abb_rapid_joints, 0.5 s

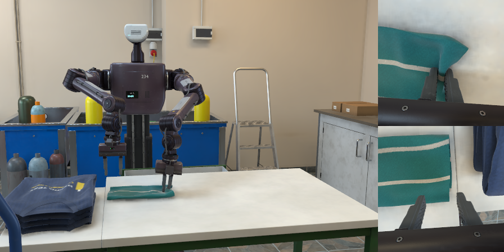R joints 94 16 -115 64 -70 14 -40, 587 -124 892, 0 0 -100, 0 -100 0, 48. L joints 81 9 -110 45 -63 14 128, 608 96 814, 0 -12 -99, 3 99 -12, 11. Torso joints 754. Base. Camera 2240 -61 1349, -98 15 -16, 15 99 0
T_ROB_R: MoveAbsJ [94.2,15.9,-115.3,64.4,-69.6,13.8,-39.7], vmax, fine, tool0;
T_ROB_R: g_MoveTo 47.9;
T_ROB_L: MoveAbsJ [80.9,9.2,-110.4,45.0,-63.5,13.8,128.1], vmax, fine, tool0;
T_ROB_L: g_MoveTo 10.7;
Set_torso [754.3];
Set_base [0.0,0.0,0.0];

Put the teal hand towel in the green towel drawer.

T_ROB_R: MoveAbsJ [94.2,15.8,-115.3,64.2,-69.6,13.9,-39.7], vmax, fine, tool0;
T_ROB_R: g_MoveTo 47.4;
T_ROB_L: MoveAbsJ [80.1,10.6,-109.0,45.2,-62.2,15.3,127.1], vmax, fine, tool0;
T_ROB_L: g_MoveTo 6.7;
Set_base [-0.2,0.2,0.0];
